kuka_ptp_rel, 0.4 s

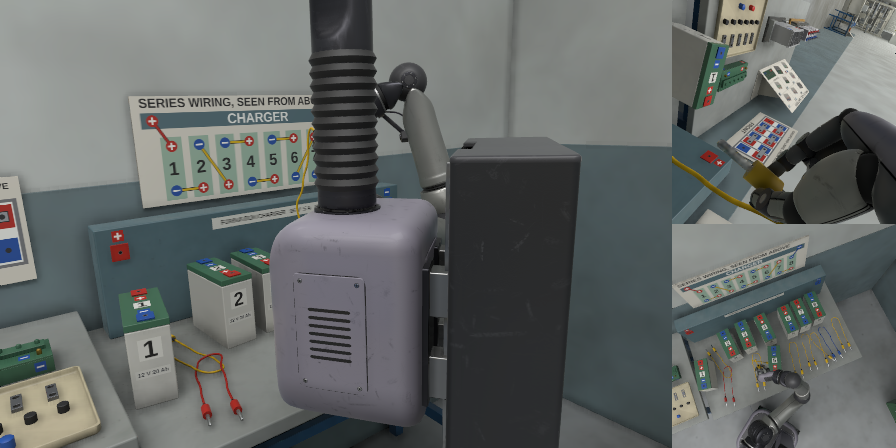R joints 133 117 123 114 -62 -99 -74, 231 -419 452, 76 -38 -53, 44 90 -2, 5, tips 13 26 104, 14 49 105, 6 37 53, -8 37 46. Torso joints 706. Base. Camera -94 460 503, 31 -92 -22, -95 -31 -4

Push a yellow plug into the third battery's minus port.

PTP_REL {A1 -0.05, A2 -0.08, A3 -0.03, A4 0.09, A5 -0.05, A6 0.09, A7 0.10}
GRIP(0.0)
SET_base({forward -34.6, left -51.5, turn_left 0.01})
